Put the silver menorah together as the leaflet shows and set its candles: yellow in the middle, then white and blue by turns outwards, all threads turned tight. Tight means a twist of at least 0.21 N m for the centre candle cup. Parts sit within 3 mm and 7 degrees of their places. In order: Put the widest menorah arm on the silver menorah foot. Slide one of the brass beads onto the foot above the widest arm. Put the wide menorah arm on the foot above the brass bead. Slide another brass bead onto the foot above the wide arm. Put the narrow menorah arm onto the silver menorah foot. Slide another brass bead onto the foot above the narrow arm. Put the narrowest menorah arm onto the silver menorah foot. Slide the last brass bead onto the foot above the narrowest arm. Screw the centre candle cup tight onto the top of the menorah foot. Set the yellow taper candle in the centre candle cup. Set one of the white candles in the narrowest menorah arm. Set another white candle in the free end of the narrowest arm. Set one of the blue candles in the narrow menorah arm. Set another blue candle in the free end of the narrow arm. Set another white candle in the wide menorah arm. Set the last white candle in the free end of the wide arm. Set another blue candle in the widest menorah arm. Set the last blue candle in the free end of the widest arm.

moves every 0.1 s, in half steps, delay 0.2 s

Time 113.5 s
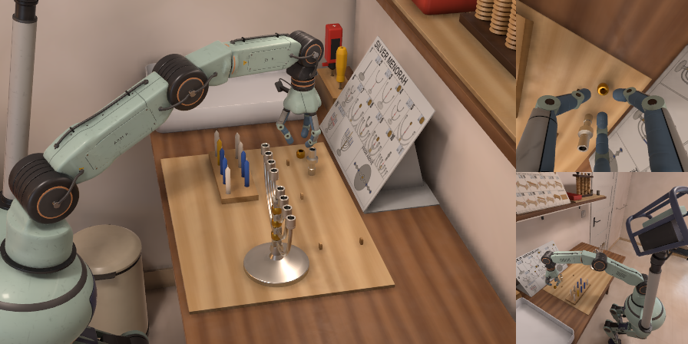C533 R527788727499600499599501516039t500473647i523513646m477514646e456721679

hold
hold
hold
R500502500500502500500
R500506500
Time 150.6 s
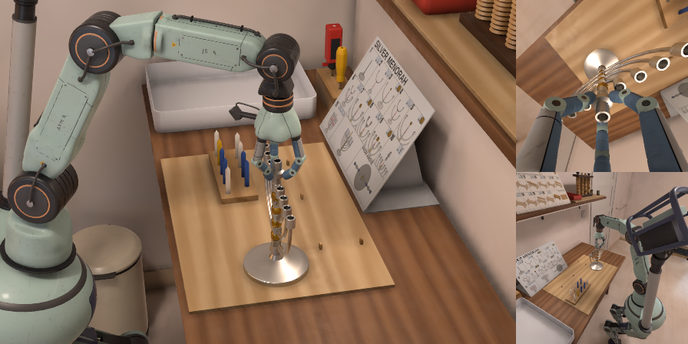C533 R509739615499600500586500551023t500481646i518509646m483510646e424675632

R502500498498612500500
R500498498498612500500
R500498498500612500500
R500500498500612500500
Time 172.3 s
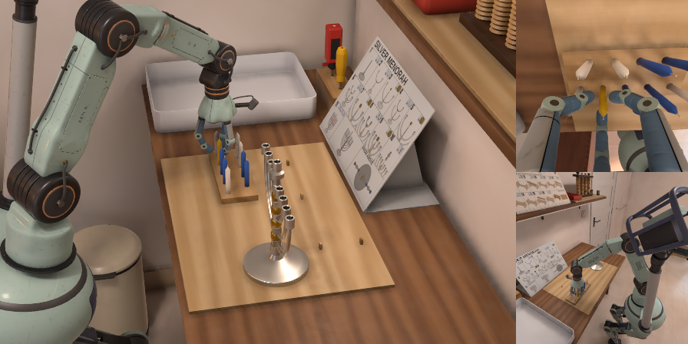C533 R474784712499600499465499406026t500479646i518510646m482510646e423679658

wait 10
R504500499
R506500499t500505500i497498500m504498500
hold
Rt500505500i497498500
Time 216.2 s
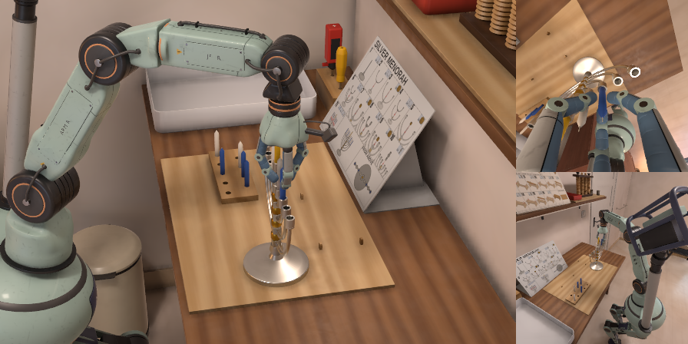C533 R511732599499600501422500437019t500483647i515509646m485509646e430679626

R500488500
R500464502
R501436504500498498500t500497500i503502500m497502500
R499412506500494500500
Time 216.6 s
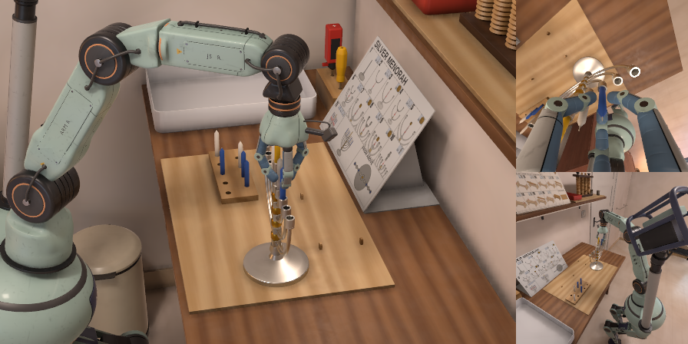C533 R511732599499600501422500437019t500482647i515509646m485509646e430679626

R494404520500490500500t500497500
R491408537500490500500
R486430560500490500500
R482464579500492502500
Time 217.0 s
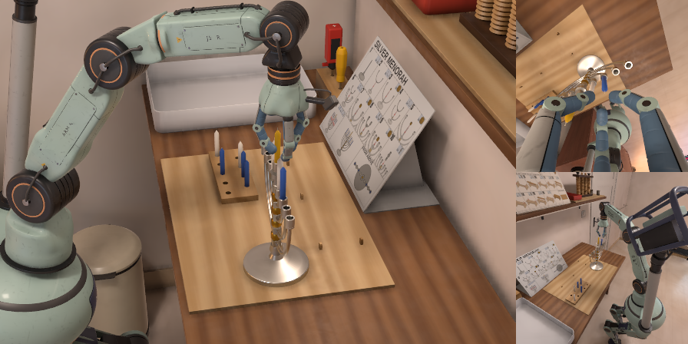C533 R511714601500600500425500434025t500479647i518510646m482510646e433680625

R479494594500492502500
R478524597500490500500
R477544595502490500500
R478556591502490500500
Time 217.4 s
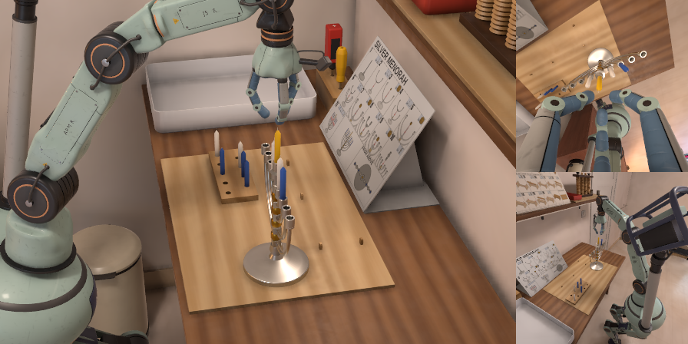C533 R508705617499600500429499429027t500478647i518510647m482511646e430679630

R482564586500490500500
R482568586500490500500
R483568581502490500500
R482570579502490500500
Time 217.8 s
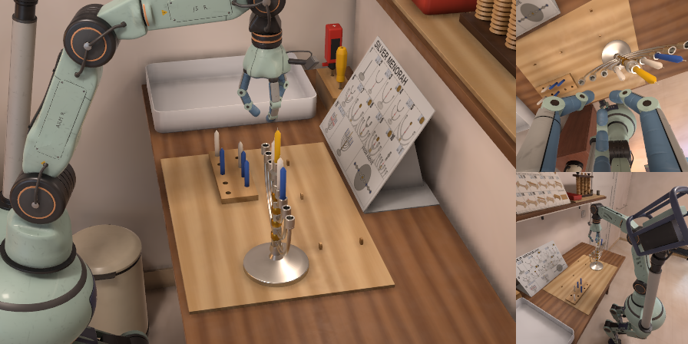C533 R503717637499600499435499424027t500478647i518511647m482511647e419673637

R482570579502492500500
R483574581502492500500
R484574577502490500500
R483574575502490500500
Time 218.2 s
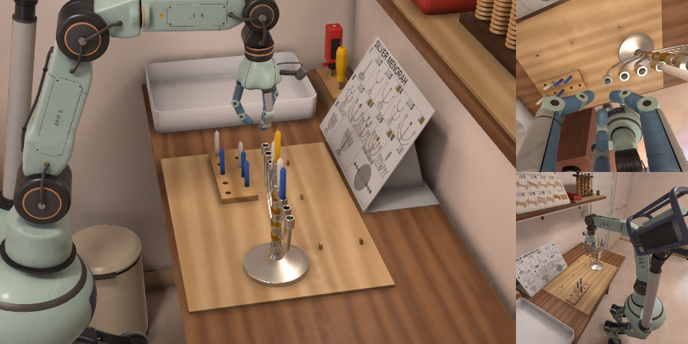C533 R499732654499600499441499419027t500478647i518511647m482511647e414672639

R483574575500490500500
R485576575500490500500
R485580573502490500500
R486582566502492500500
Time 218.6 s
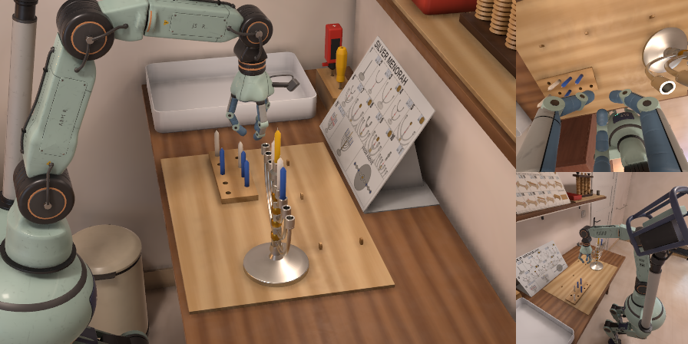C533 R496748671500600499447499415027t500478647i518511647m482511647e415672642

R487582554502492500500
R491578537502492500500
R496568519
R497562507
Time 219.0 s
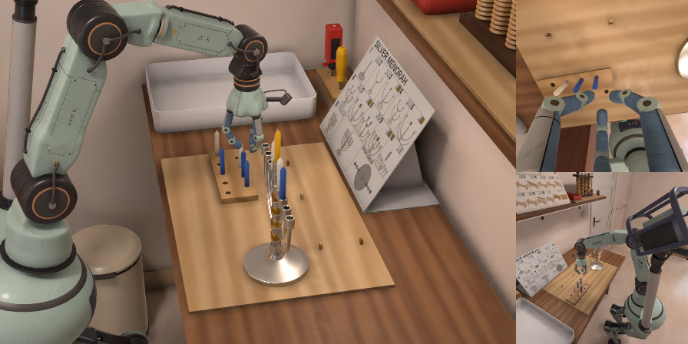C533 R493766685500600499453499412027t500478647i518511647m482511647e420675647

R500552502500500500500
R500546500
R500532500
R500516498
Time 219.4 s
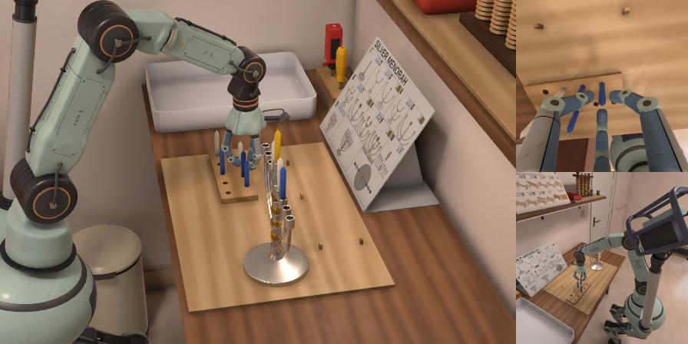C533 R492780688500600499455499411027t500478647i518511647m482511647e425678650

hold
hold
hold
hold
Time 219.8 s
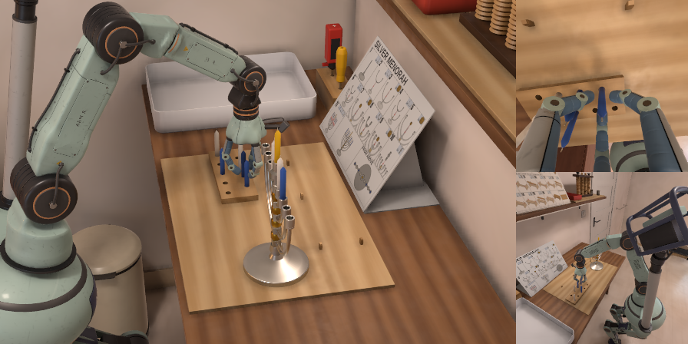C533 R492784688500600499455499411027t500478647i518511647m482511647e427679651

hold
Rt500505500i496498500m504497500
hold
Rt500505500i496498500m504497500
Rt500505500i496497500m504498500
Rt500505500i496497500m504498500
Rt500505500i495497500m505498500
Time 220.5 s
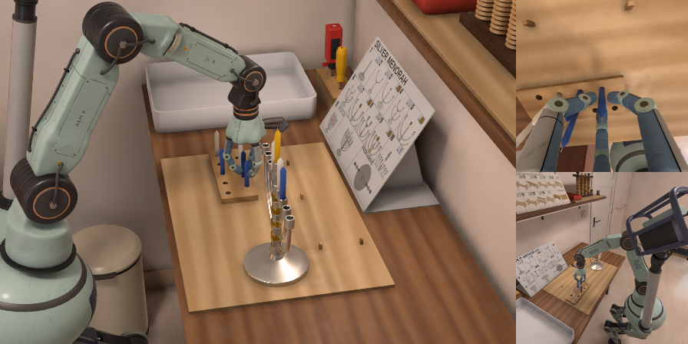C533 R492784688500600499455499411018t500483647i515509647m485508647e426679651

Rt500505500i495498500m505497500
Rt500501499i498499499m502499499
R500500500t500505497i493496496m507496496
Rt500509494i488493492m512493492
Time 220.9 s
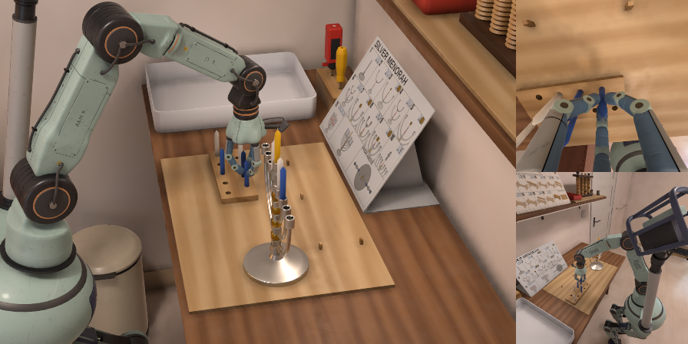C533 R492784688500600499455499411009t500488647i511506647m489506647e426679651

Rt500511494i486492491m514492491
Rm513492492
Ri487493492
hold
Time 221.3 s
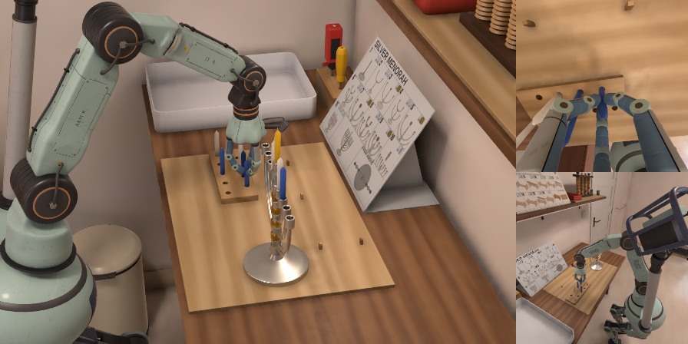C533 R492784688500600499455499411007t500489646i510505646m490506646e426679651

hold
R500480500
R500458500
R500442500500496500500
R500432498500490500500
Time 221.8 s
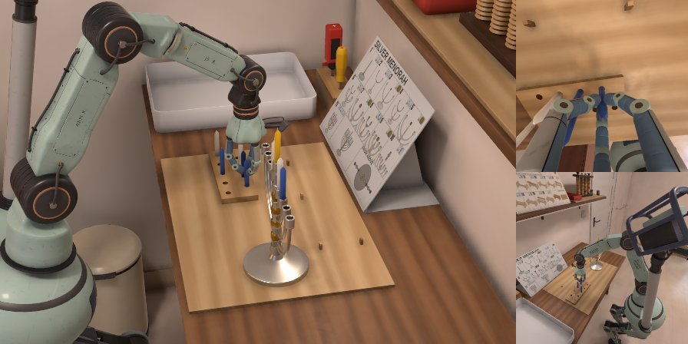C533 R492783688500600499455499411007t500489646i510505646m490506646e426678651

R501416496500486500500
R502406491500482500500
R503400485500480502500
R505402476500480502500
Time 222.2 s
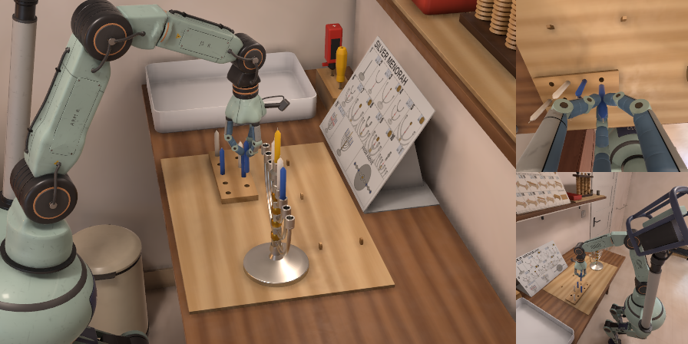C533 R492768687500600499460500408007t500489646i510505646m490506646e421675648

R509402467498480500500
R510406461498480500500
R512414450500482500500
R516420439500482500500
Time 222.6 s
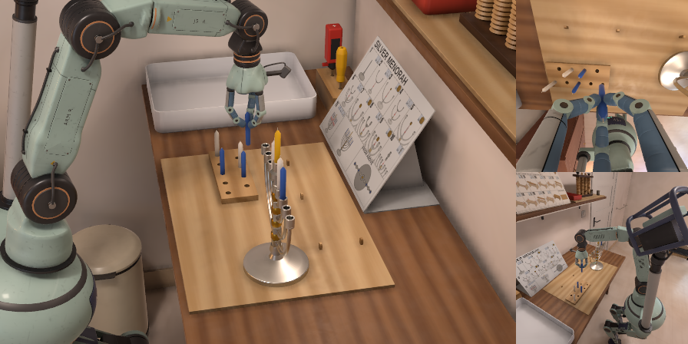C533 R494746682500600500475500403007t500489646i510505646m490506646e416673644

R519432426498480500500
R524446419498480500500
R524460413500482500500
R525470407500482500500
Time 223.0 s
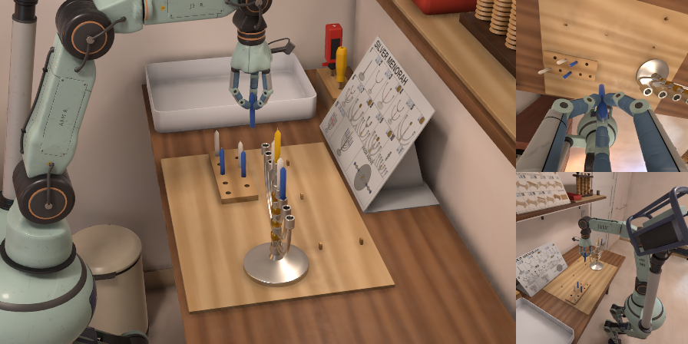C533 R497728669500600500489500401007t500489646i510505646m490506646e415672642

R524482403498480500500
R526494402498480500500
R524502411498482500500
R522508420498484500500
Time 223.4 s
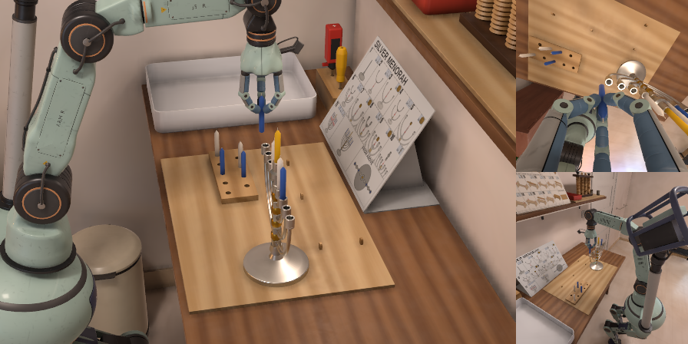C533 R502721649500600500503500400007t500489646i510505646m490506646e417673639

R513514448498490500500
R507518476498494498500
R502512491
R500504498500500500500
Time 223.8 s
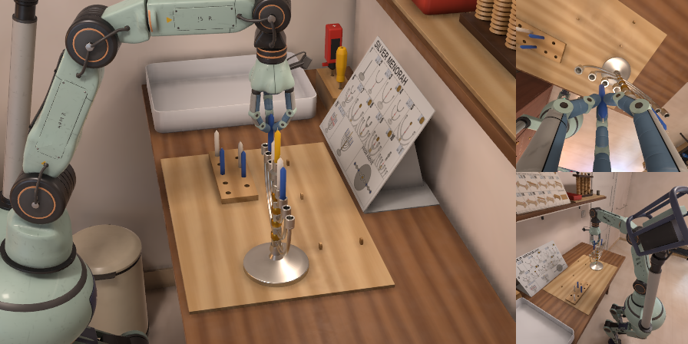C533 R506723633499600500515500401007t500489646i510505646m490506646e421674636

hold
hold
hold
hold
